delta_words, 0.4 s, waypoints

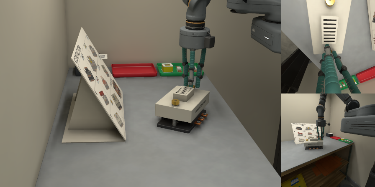R 184 474 1330, 0 100 0, -95 0 -31, 32. Base. Camera 1427, 0 36 93, 100 -1 0

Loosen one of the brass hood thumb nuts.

R right 0 cw 56
